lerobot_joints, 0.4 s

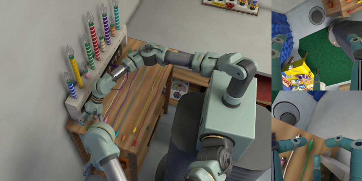R joints 82 13 -98 67 108 -52 72, 643 57 67, 25 51 -82, 97 -19 17, 44, tips 0 -32 136, 25 14 134, -25 15 134. L joints 138 58 -111 107 -107 128 -88, 401 333 362, 0 0 -100, 0 -100 0, 142, tips 0 82 147, 71 -41 147, -71 -41 147. Torso joints 327. Base. Camera 192 618 1303, 18 -55 -82, -96 -27 -3
{"right_j1.pos": 82.3, "right_j2.pos": 12.9, "right_j3.pos": -97.7, "right_j4.pos": 66.6, "right_j5.pos": 108.1, "right_j6.pos": -51.7, "right_j7.pos": 72.5, "right_grip.pos": 31, "right_thumb_x.pos": 0.0, "right_thumb_y.pos": -32.4, "right_thumb_z.pos": 136.2, "right_index_x.pos": 24.8, "right_index_y.pos": 14.4, "right_index_z.pos": 133.7, "right_middle_x.pos": -25.4, "right_middle_y.pos": 14.8, "right_middle_z.pos": 134.0, "left_j1.pos": 137.7, "left_j2.pos": 57.8, "left_j3.pos": -111.5, "left_j4.pos": 106.7, "left_j5.pos": -106.6, "left_j6.pos": 127.7, "left_j7.pos": -88.3, "left_grip.pos": 100, "left_thumb_x.pos": 0.0, "left_thumb_y.pos": 82.0, "left_thumb_z.pos": 146.6, "left_index_x.pos": 71.1, "left_index_y.pos": -41.0, "left_index_z.pos": 146.5, "left_middle_x.pos": -71.1, "left_middle_y.pos": -41.0, "left_middle_z.pos": 146.5, "t1.pos": 326.7, "forward.pos": 0.0, "left.pos": 0.0, "turn_left.pos": 0.0}

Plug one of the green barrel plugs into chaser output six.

{"right_j1.pos": 81.0, "right_j2.pos": 14.3, "right_j3.pos": -94.7, "right_j4.pos": 64.6, "right_j5.pos": 112.1, "right_j6.pos": -55.8, "right_j7.pos": 60.3, "right_grip.pos": 18, "right_thumb_x.pos": 0.0, "right_thumb_y.pos": -23.2, "right_thumb_z.pos": 132.3, "right_index_x.pos": 18.3, "right_index_y.pos": 10.1, "right_index_z.pos": 132.5, "right_middle_x.pos": -17.7, "right_middle_y.pos": 10.3, "right_middle_z.pos": 132.8, "left_j1.pos": 137.8, "left_j2.pos": 57.8, "left_j3.pos": -111.5, "left_j4.pos": 106.7, "left_j5.pos": -106.6, "left_j6.pos": 127.8, "left_j7.pos": -88.3, "left_grip.pos": 100, "left_thumb_x.pos": 0.0, "left_thumb_y.pos": 82.0, "left_thumb_z.pos": 146.6, "left_index_x.pos": 71.1, "left_index_y.pos": -41.0, "left_index_z.pos": 146.5, "left_middle_x.pos": -71.1, "left_middle_y.pos": -41.0, "left_middle_z.pos": 146.5, "t1.pos": 326.7, "forward.pos": 0.1, "left.pos": 0.0, "turn_left.pos": 0.0}
